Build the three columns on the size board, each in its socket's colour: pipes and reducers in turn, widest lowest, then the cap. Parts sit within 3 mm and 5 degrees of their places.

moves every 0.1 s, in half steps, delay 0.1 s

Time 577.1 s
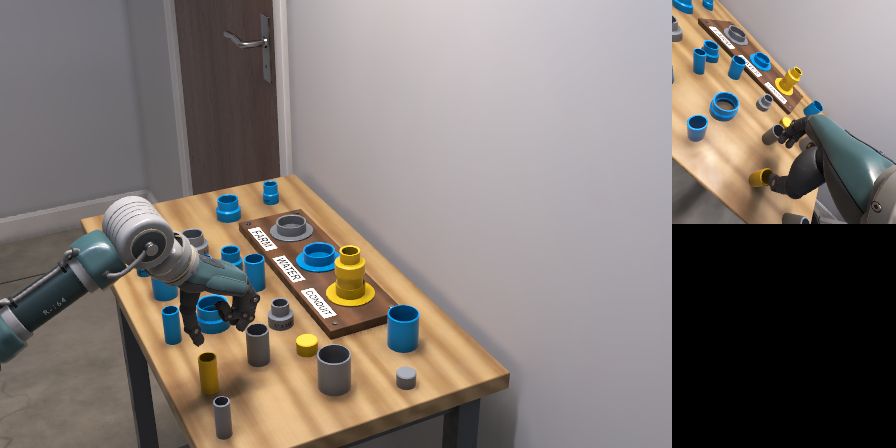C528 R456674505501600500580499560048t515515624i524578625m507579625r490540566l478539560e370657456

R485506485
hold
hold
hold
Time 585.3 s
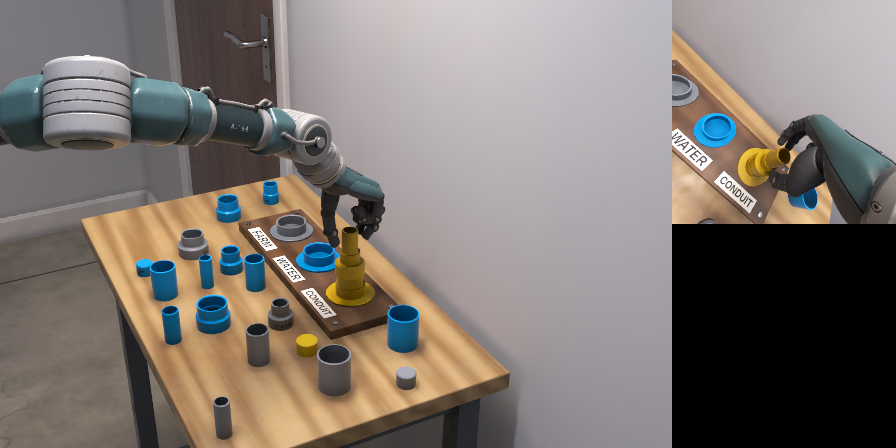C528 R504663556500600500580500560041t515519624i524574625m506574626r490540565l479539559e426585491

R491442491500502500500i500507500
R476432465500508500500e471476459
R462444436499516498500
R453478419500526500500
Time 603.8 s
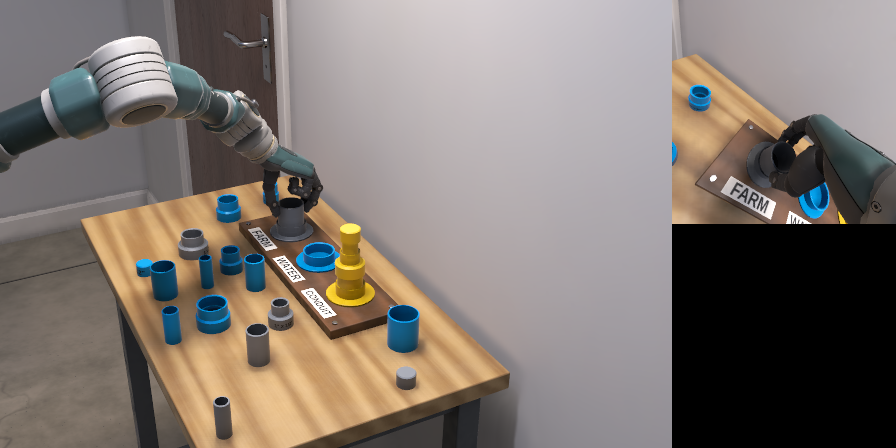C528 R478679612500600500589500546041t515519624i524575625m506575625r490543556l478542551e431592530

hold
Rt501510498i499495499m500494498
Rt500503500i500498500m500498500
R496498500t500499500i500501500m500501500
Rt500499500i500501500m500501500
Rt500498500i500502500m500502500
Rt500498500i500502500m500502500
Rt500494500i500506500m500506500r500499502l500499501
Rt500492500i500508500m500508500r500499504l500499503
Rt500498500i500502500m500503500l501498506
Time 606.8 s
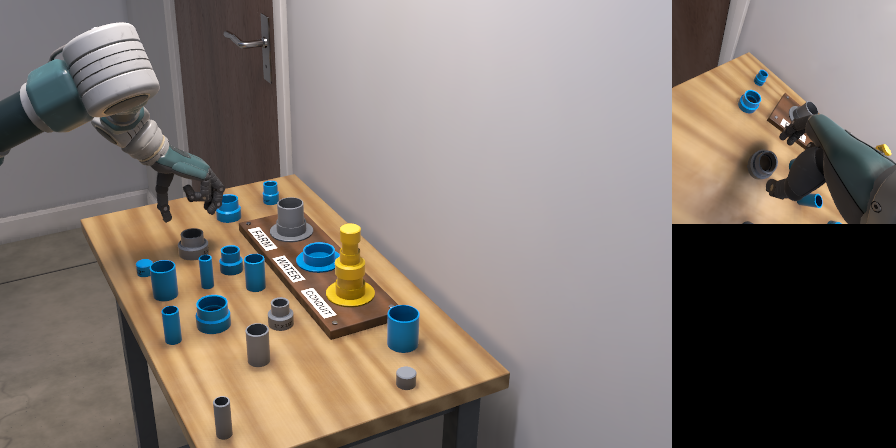C528 R434675601500600500589500546063t515508624i524586626m506586625r490541566l479539560e427585519

R497558504t500512500i500488500m500488500
R497552504t500511500i500489500m500489500
R497530502t500503500i500494500m500495500
R497510499t500498500i500499500m500499500
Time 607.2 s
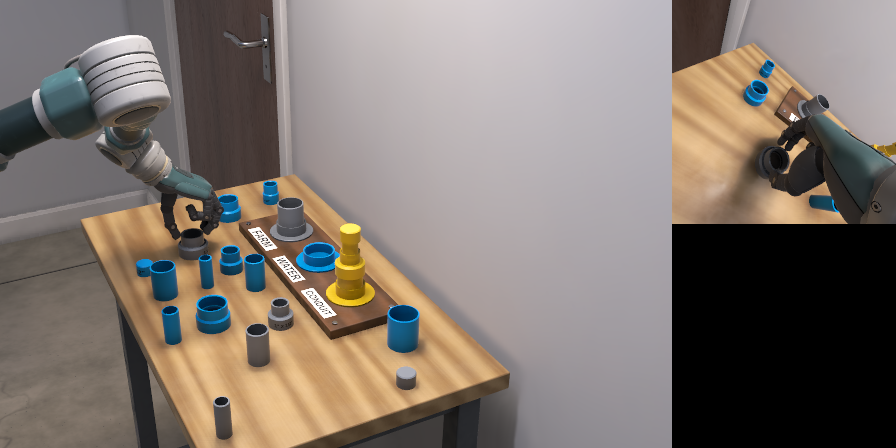C528 R434686602500600500589500546038t515520624i524573626m506573626r490541566l479539560e430590524

Rt501510498i499496499m500495498r500500499l500500499
Rt502523494i498490497m500490496r500500497l500500497
R498500501t502528492i498487496m500488495l501500497
Rt501521494i499490497m500490496r500500497
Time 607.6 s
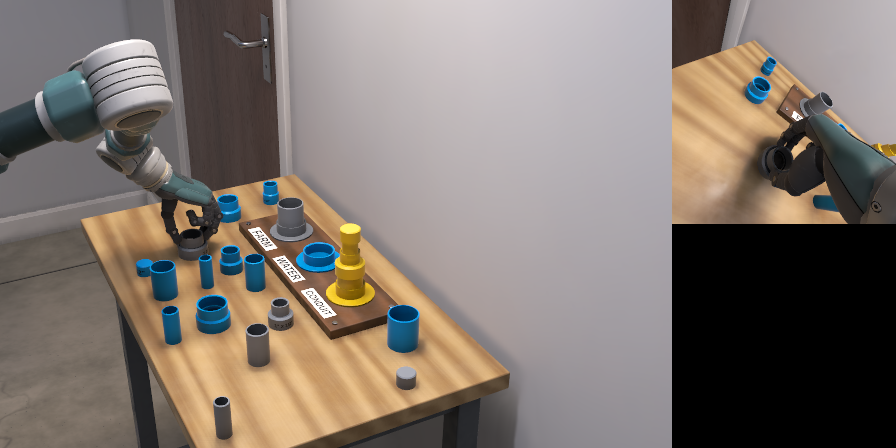C528 R434687602500600500589500546034t515522624i524570625m506571625r490541565l479539558e430591524

Rt501516497i499492499m500491498r500500497l501501497
hold
Rt501515497r500500497l500500498
Rt501514497i499493498m500492498r500501497l500500498
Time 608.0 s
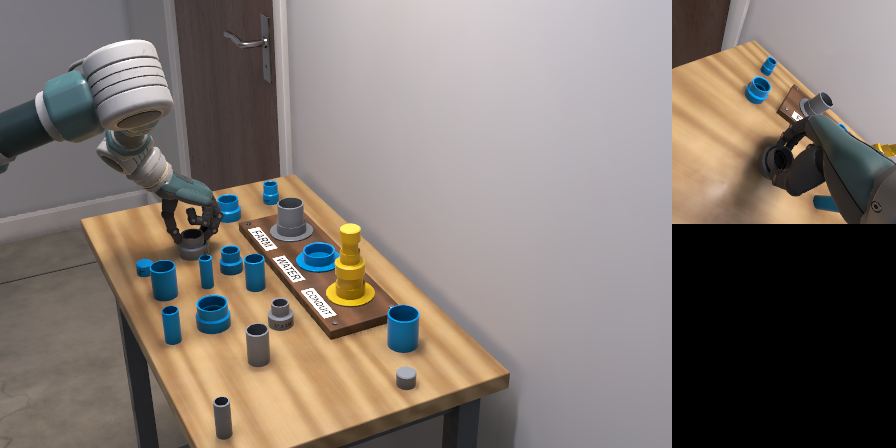C528 R434687602500600500589500546033t515522624i524569625m506571625r490540561l479540555e430591524

R498496501t500511498i500495499m500494498l500500498
R498472501t500510498i500496499r500501497l500501498
R504444503t500509498m500495498
R524424507500494500500i499497499r500501498l500501499
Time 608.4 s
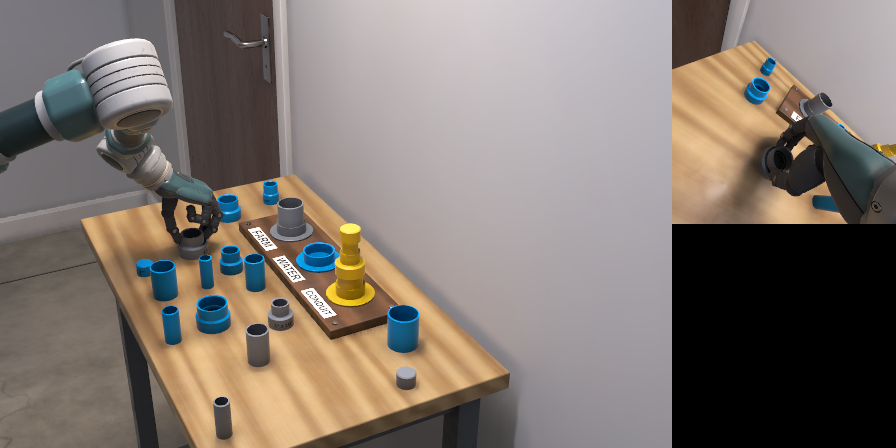C528 R434685602500600500589500546034t515521624i524569625m506571625r490541558l479540552e430590524

R551418513500488500500m500495499l500501499e484474454
R574424518500480500500t501511498i499496499m500494499r500501499
R587436521500472500500t501513498i499495499
R595450523502470499500t501514498i499494499m500492498
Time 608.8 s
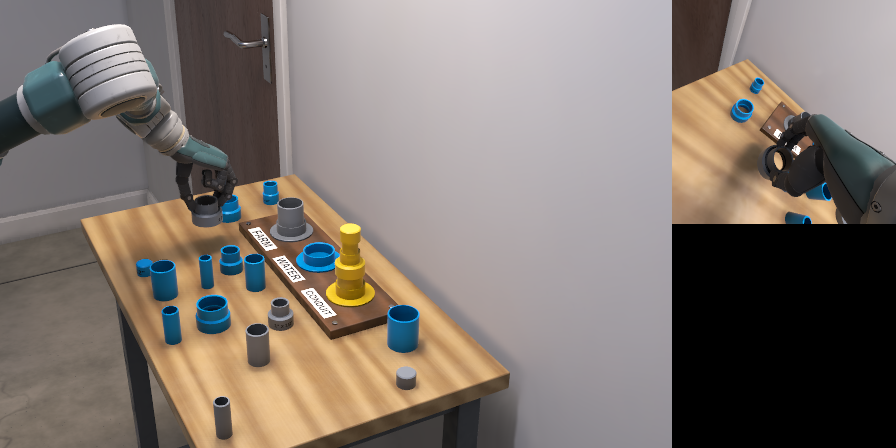C528 R444669604500600500585500553034t515521624i524569625m506571625r490542556l478541551e426584516

R600464524502470499500t501516497i499493499m500491497r499501500
R602478523502470499500t501517496i499492498
R599490523501470497500t501516496
R581498519501476497500t501514497i499493499
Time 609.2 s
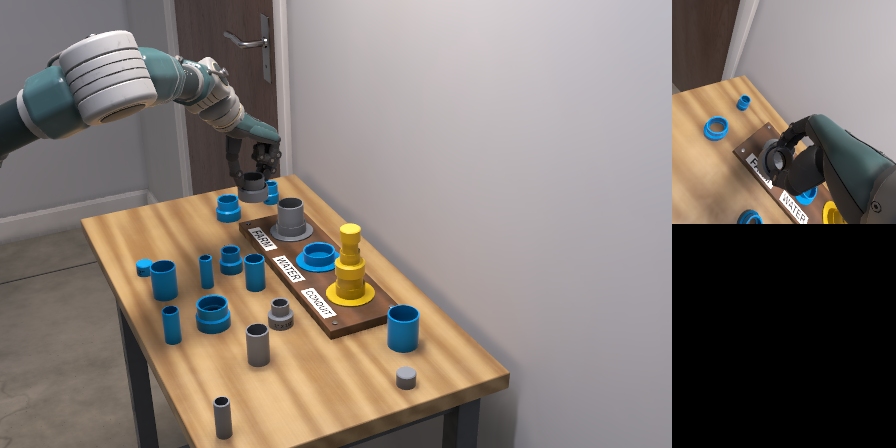C528 R465661609499600500572501570033t515522624i524569625m506571626r490543556l478541551e427586515

R560504513499482498500i499494499m499492498
R529502507500490500500
R508500502t500513498m500493498
Rt500508499i500497499m500495498
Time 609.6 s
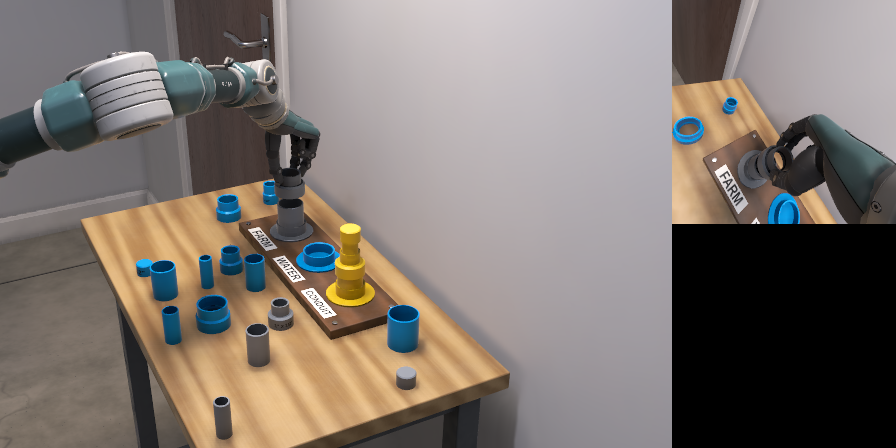C528 R478662612499600500562501579034t515521624i524569626m506571626r489543556l478541551e431593519

R496498500501500497500
Rt500508498
hold
R497502499t500510498
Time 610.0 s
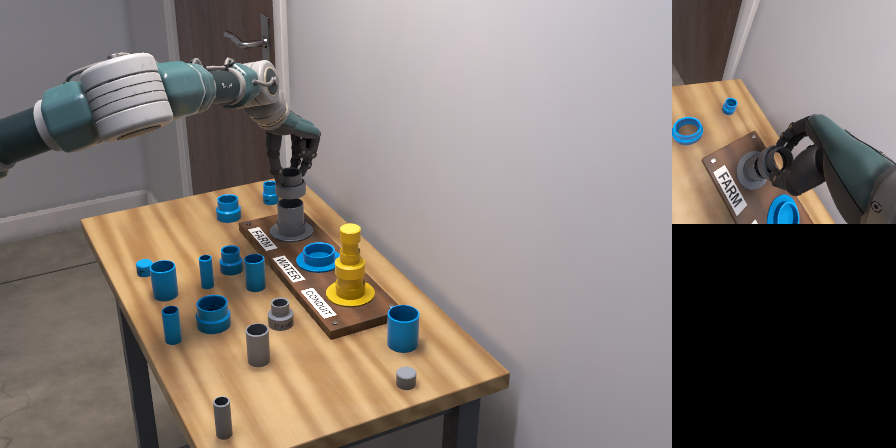C528 R478662612500600500561500579034t515521624i524569625m506571625r489543556l478541551e431593518

R496512500t500511498i499496499m500494498
R494524501t501513498i499495499
R494524501m500493498
R496518500
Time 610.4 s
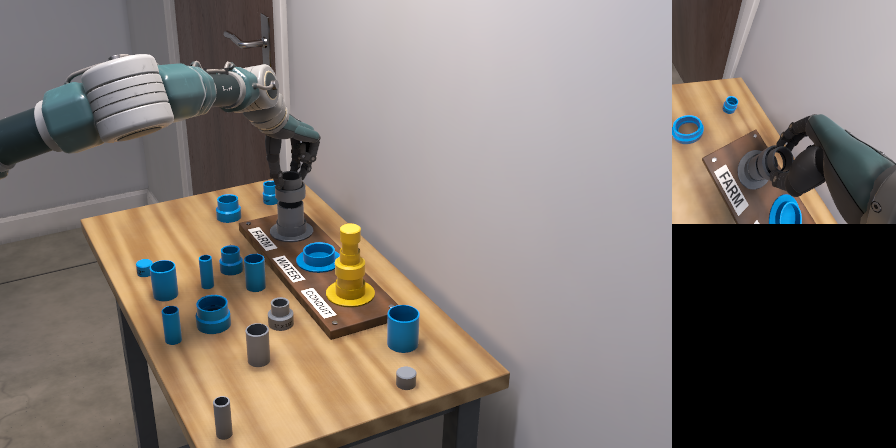C528 R478664612500600500562500579034t514521624i524569625m506571625r489543556l478541551e431594519

R497512499
R498512501
R497514502
R497516502t500511498m500494498
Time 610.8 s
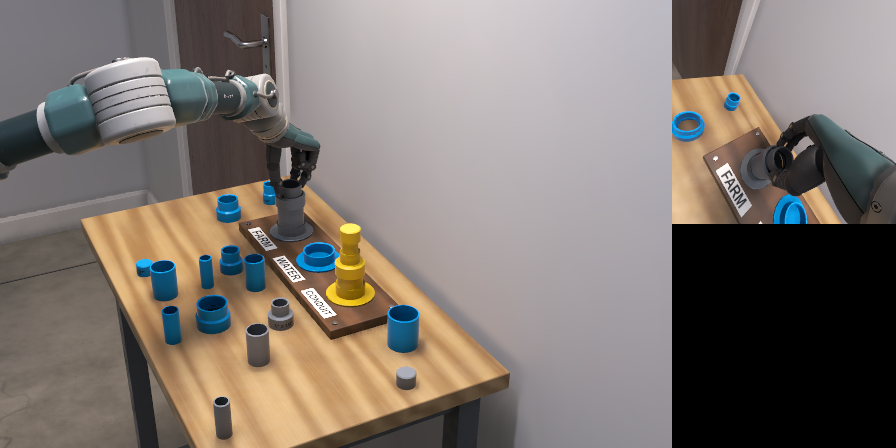C528 R478668612500600500562500579034t515521624i524569625m506571625r489543556l478541551e432595519

R497516502
R496516500
R496510500
hold
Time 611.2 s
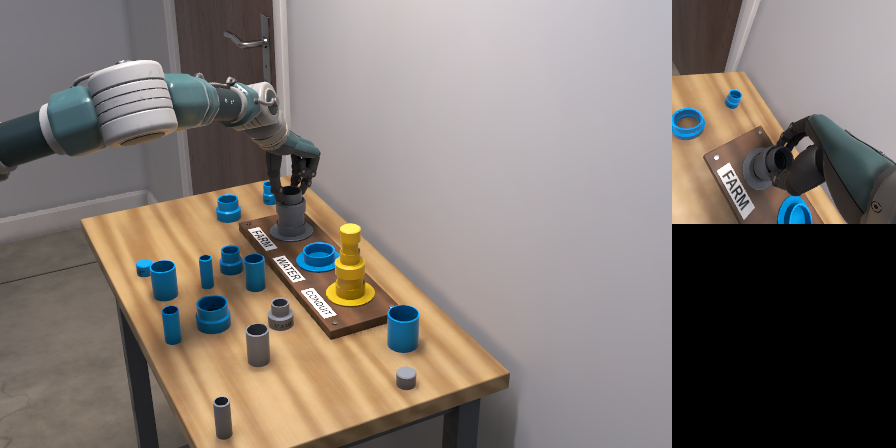C528 R478671612500600500562500579034t514521624i524569625m506571625r489543556l478541551e432596520

Rt501512498
Rt501511498i499496499
Rt500508499i499497500m500495499
Rt500503500i500499500m500498500
Rt500499500i501500500m500501500
Rt500499500i500501500m500501500
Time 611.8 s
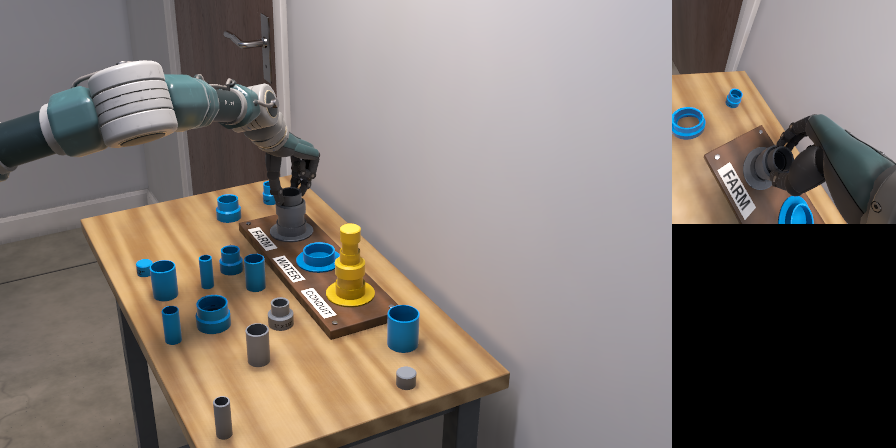C528 R478672612500600500562500579035t514521624i524569626m506571625r489543556l478541551e432596520

R498498501t500498500i500502500m500502500
Rt500498500i500503500m500503500
Rt500495500i500507500m500506500r500499501l500499501
R496498500t500493500i500510500m500508500r500500503l501498503
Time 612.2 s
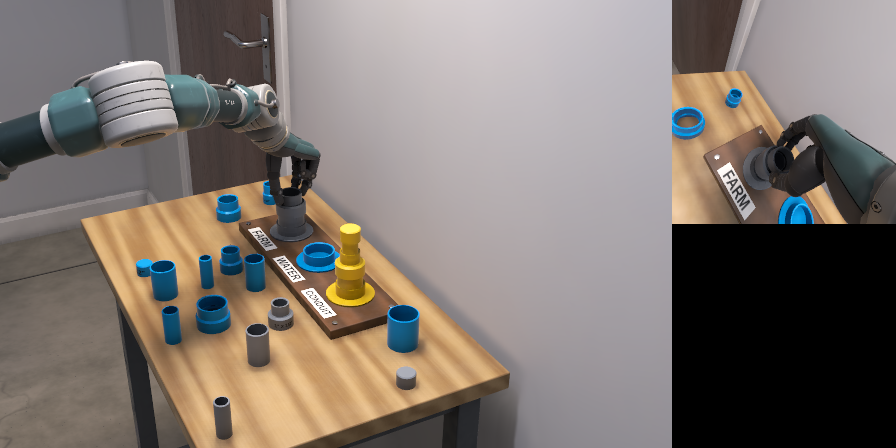C528 R478672612500600500562500579039t514518624i524572625m506573625r489543556l478541551e432597520

Rr500498506l501498505
Rt501497500r500499503
R497484495i500502500m500502500r501497504
R497460486r500498504l500501503
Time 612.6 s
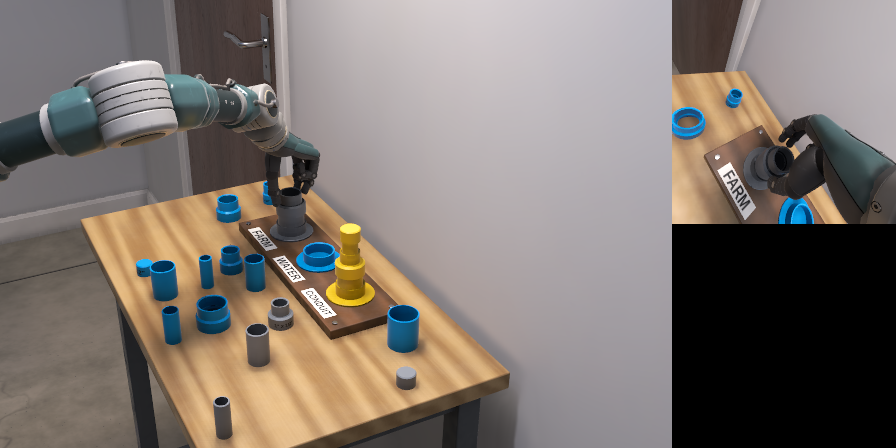C528 R478672612500600500562500579054t514512624i524581625m506581625r490541561l479539555e432596520

R494452460
R489468422r500500502l500500502
R486490391r500501501l500500501e480498401
R485506382r500501501e475510393
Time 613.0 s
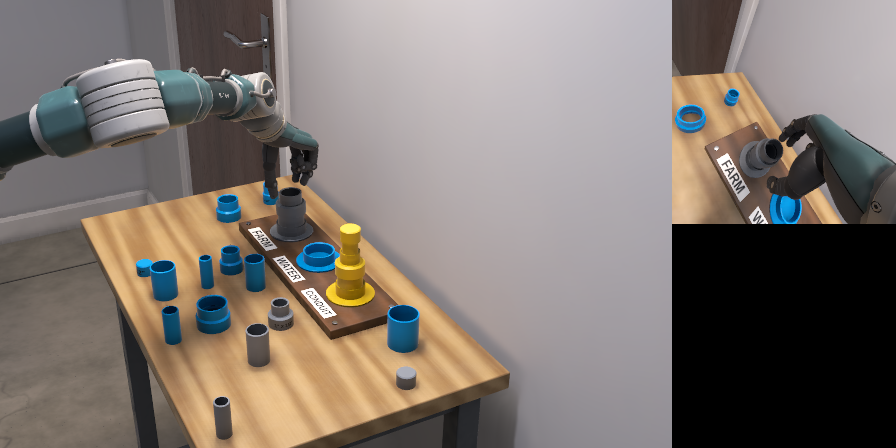C528 R477664604500600500562499579055t515512624i524582626m506582625r490539565l478540558e430594511

R484512385l501500501e472522396
R486514384e467540390
R484514385
R486514384
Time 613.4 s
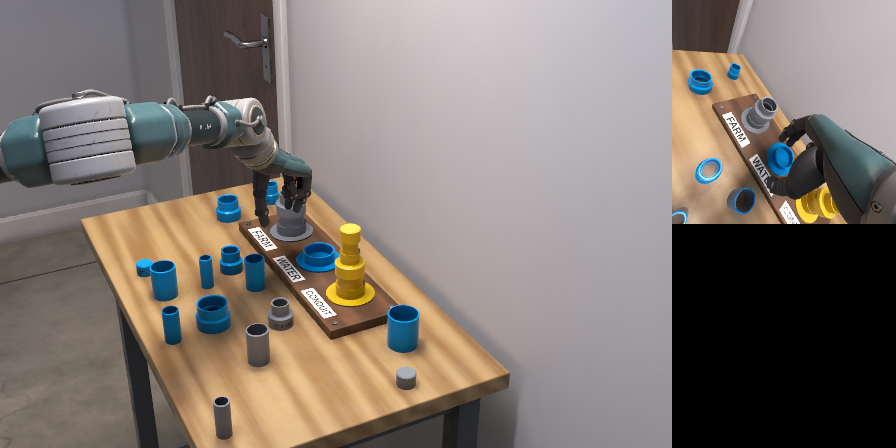C528 R475666579500600500562499579056t515512624i524582626m506582625r490540566l479540559e424598488

R487514386
R485514387
R486516389500498500500
R486516389
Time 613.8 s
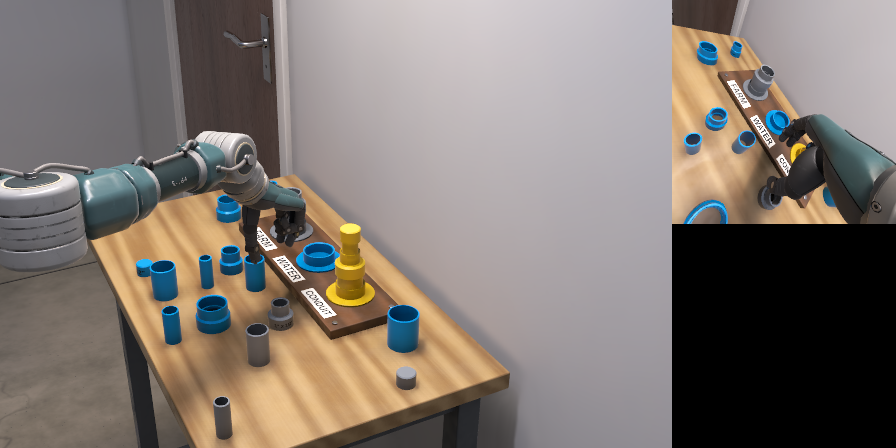C528 R473670555500600500562500579056t515512624i524582626m506582625r490540566l479540559e413613466

R489514385
R489514385e427610463
R490512396
R490510416
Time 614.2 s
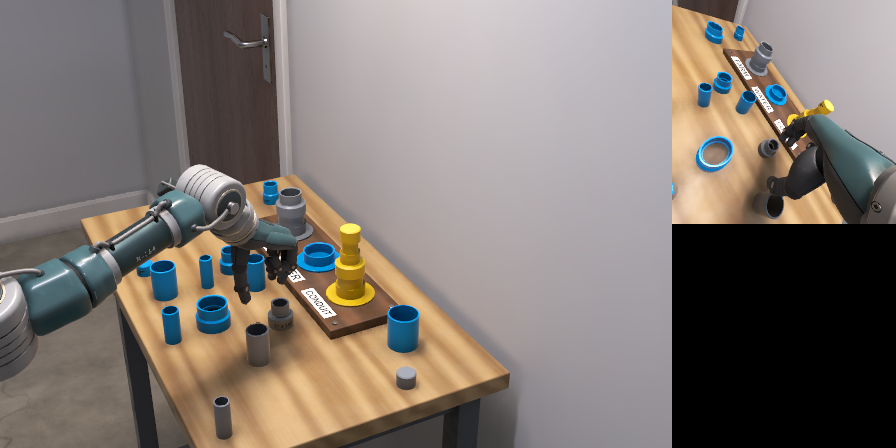C528 R470673531500600501561499579056t515512624i524582626m506582625r490540566l479540559e398639455

R493504447
R497502474
hold
hold
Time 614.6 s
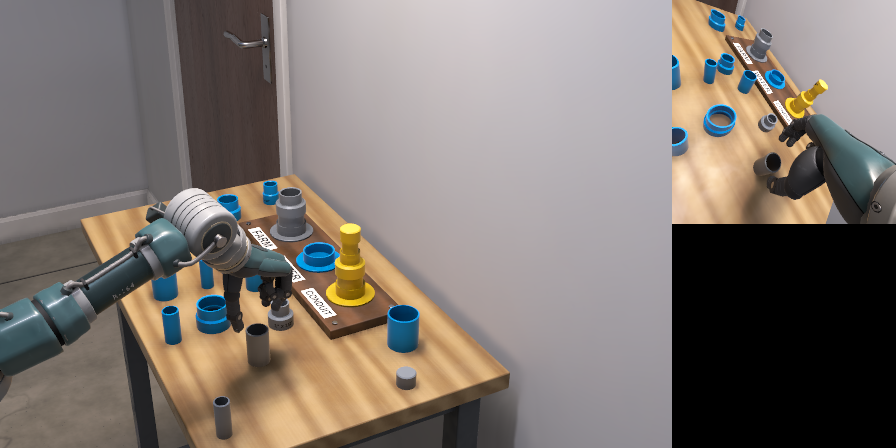C528 R469675518500600501561500579056t515512624i524582626m506582625r490540566l479540559e390648453

hold
hold
R497518502t500503500i500497500m500497500
R497536504t500508500i500491500m500491500
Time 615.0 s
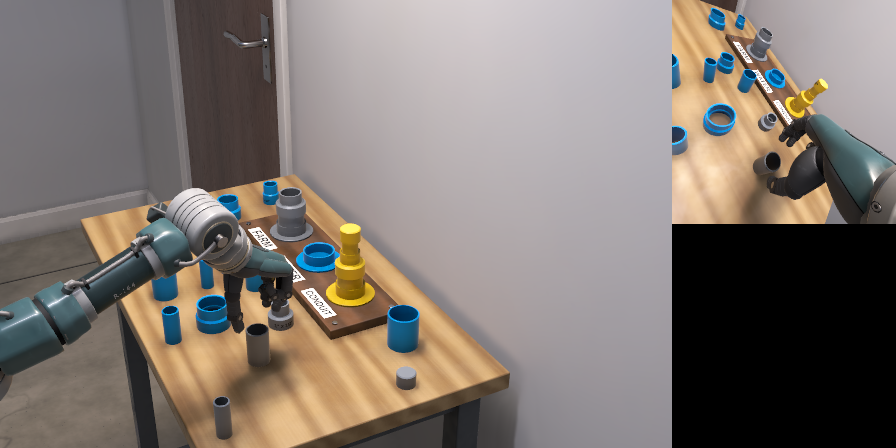C528 R469675518500600500561500579056t515512624i524582626m506582625r490540566l479540559e391647453

R497544504t500512500i500488500m500488500
R498538501t500511500i500487500m500488500
R498524501t500510500i499494500m500495500
Rt500503500i499495500m500495500
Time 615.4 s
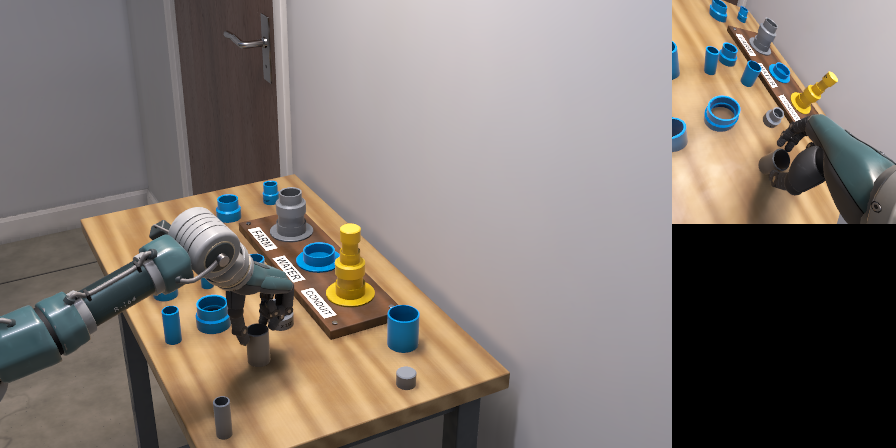C528 R469683519499600500561500579033t515522625i524570626m506571626r490540566l479540559e389649453

R498498501t500503499i499497499m500497499
Rt501514496i499491498m500491497r500500498l500500498
Rt502525492i499488496m500488495r500500497
Rt502523493i499489497m500490496l500500497
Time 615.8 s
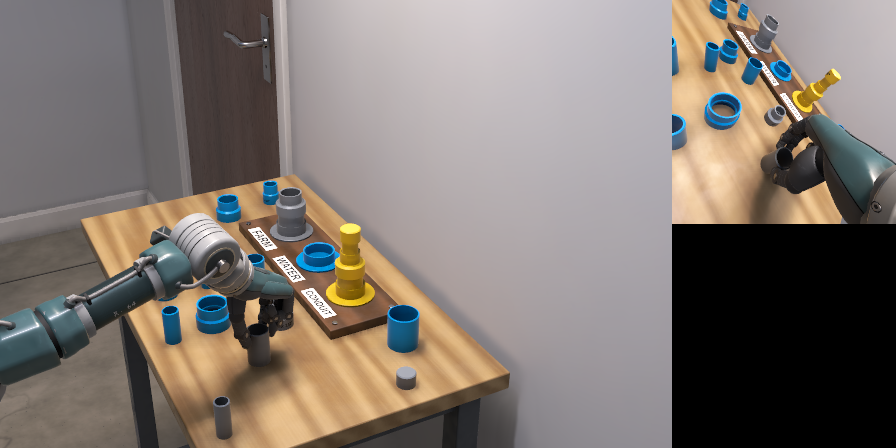C528 R469685519499600500561500579027t515525624i524566625m506567625r490540565l479540558e389649453

Ri499488497m500489496r500500497
Rt502520494i498489497r500500497l501501498
Rt502518495i498490497m500490497l501501498
Rt501517495m500491497r500500497l500501498
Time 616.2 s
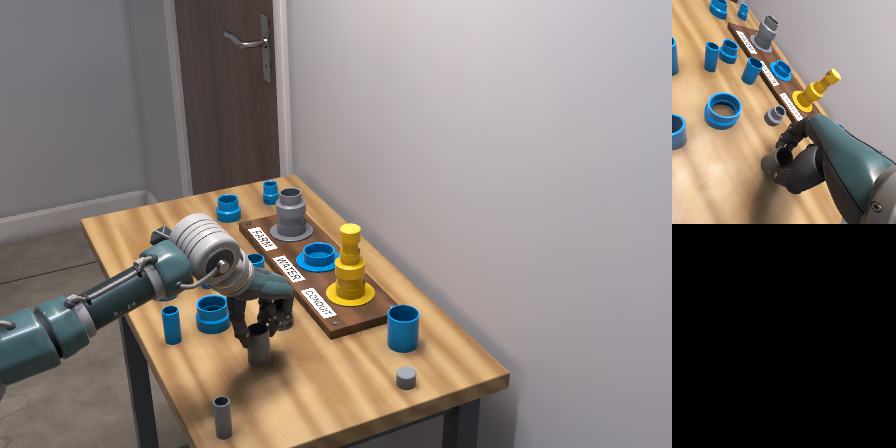C528 R469685519500600500561500579026t515526624i524566625m506567625r490540561l479540555e389649453

R498494501t501515496i499491498m500492497l500500498
R497470504i499492498r500501497l500500498
R499444510t501515496l500501498
R500432537t501514497i498493498m499493498r500501498l500501498
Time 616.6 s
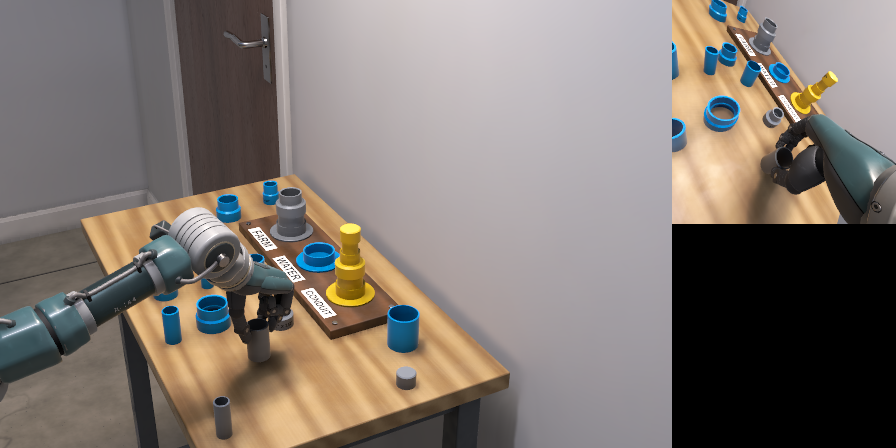C528 R469681519500600500561500579026t515525624i524566625m506567625r490541558l479541553e390649453

R504434569r500501498
R507442592i499493498
R508456601t502514497r499501499
R507464604r499502499
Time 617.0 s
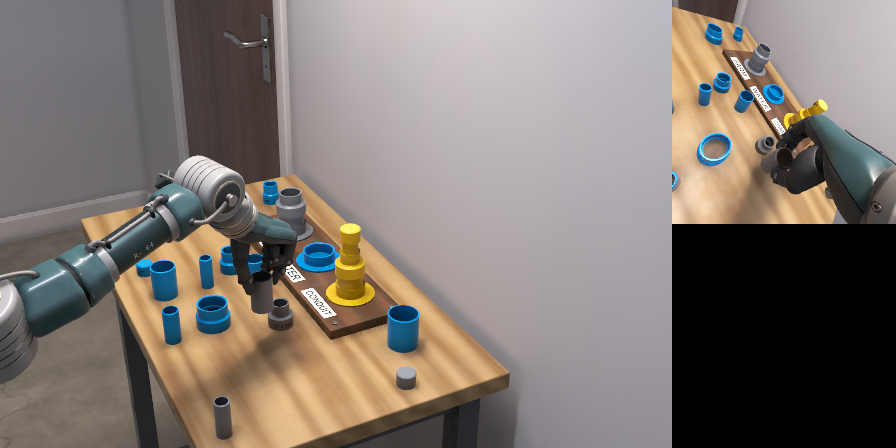C528 R471668534500600500561500579027t515525624i524566625m505567625r490542556l478542551e399638456

R505468605500500500500t501513497
R506468606e557388562
R506470606
R507470608
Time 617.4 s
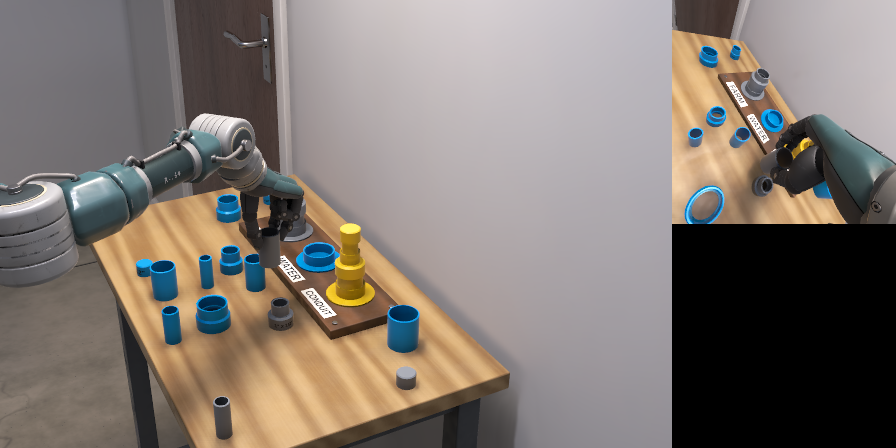C528 R473661556500600499561501579027t515524624i524566625m506567625r490543556l478542551e412613466

R511468606
R508470605
R508472605
R509476607
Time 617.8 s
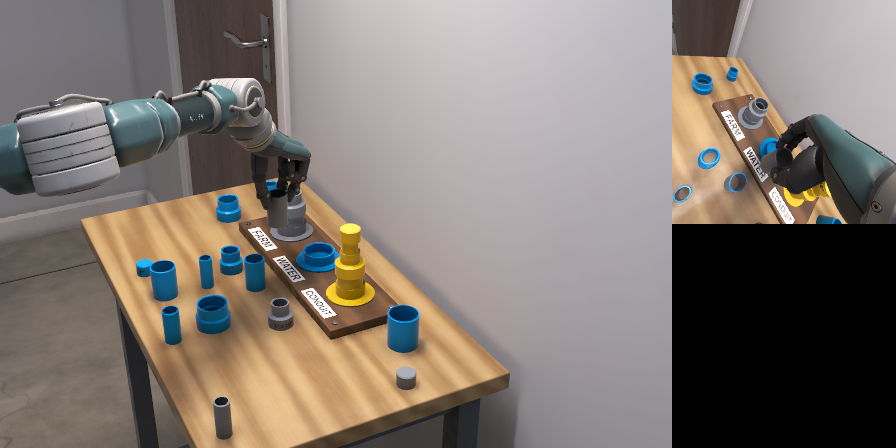C528 R475655578500600500561500579027t515524624i524565625m506567625r490543556l478542551e421596484

R509482607500502500500
R507492608
R507496604
R506502586
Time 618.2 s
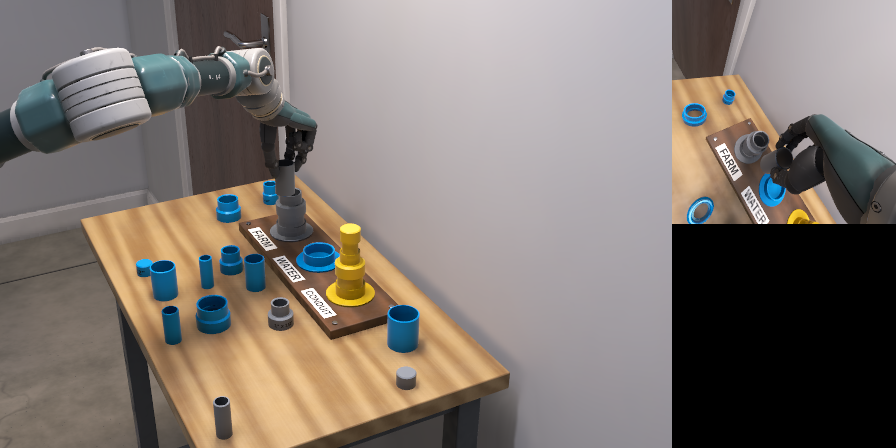C528 R477653601499600499561501579027t515524624i524565625m506567625r490543556l478542551e426588506

R504504562
R500504532
hold
R497498499
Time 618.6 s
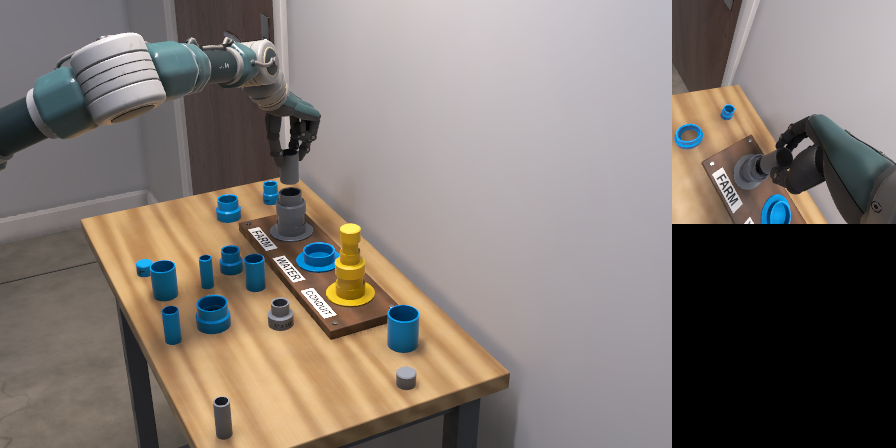C528 R478653613499600500561501579027t515524624i524565625m506567625r490543556l478542551e429588519

hold
R497500499
R497512499
R498522497
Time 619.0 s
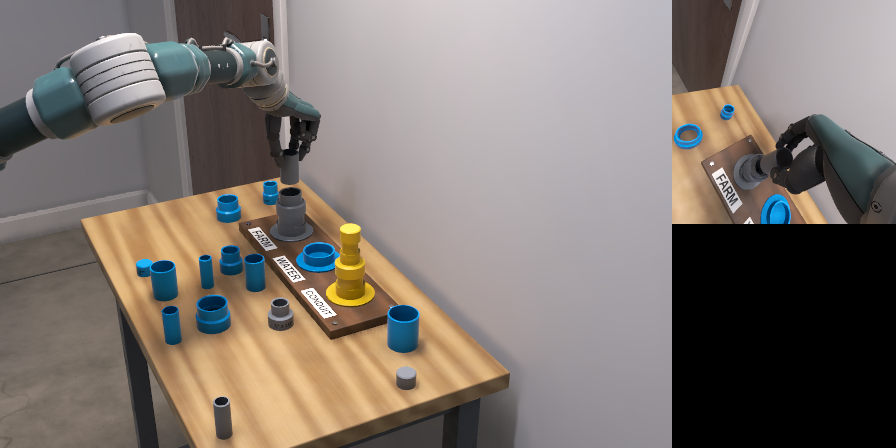C528 R478654612500600500561500579027t515524624i524565625m506567625r490543556l478542551e428588519

R498522497
R497516499
R496512500
R496512500
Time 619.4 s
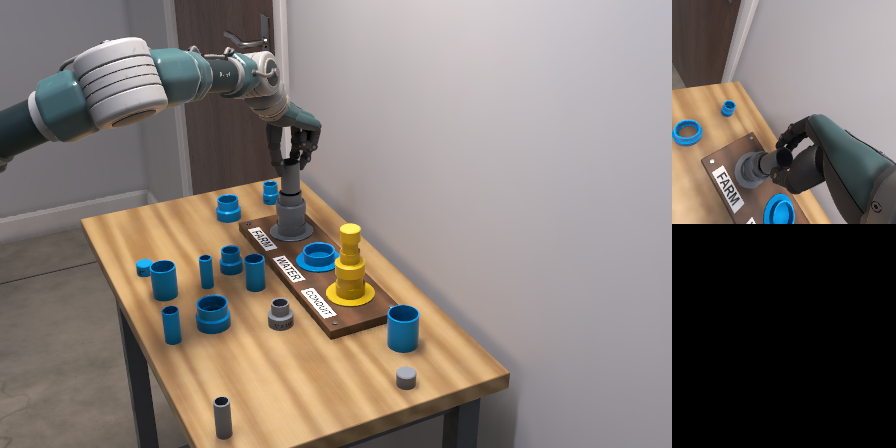C528 R479658612500600500562500579027t515524624i524565625m506567625r490543556l478542551e429589519

R496514500
R497516499
R497518499
R496516500
